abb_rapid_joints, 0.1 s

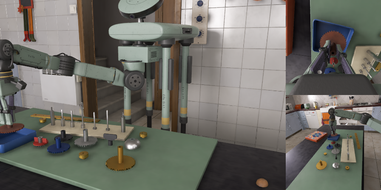R joints 36 104 -81 58 -82 105 -87, 859 -69 106, -1 0 -100, -93 -36 1, 15. Torso joints 496. Base. Camera 1258 811 395, -79 -57 -24, -58 81 0
MoveAbsJ [36.1,103.9,-81.3,57.6,-82.2,104.9,-87.3], vmax, fine, tool0;
g_MoveTo 14.9;
Set_torso [496.5];
Set_base [0.0,0.0,0.0];

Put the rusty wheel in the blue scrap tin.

MoveAbsJ [36.0,103.7,-81.6,57.5,-82.7,104.2,-87.5], vmax, fine, tool0;
g_MoveTo 0.1;
Set_base [-0.2,0.0,0.0];
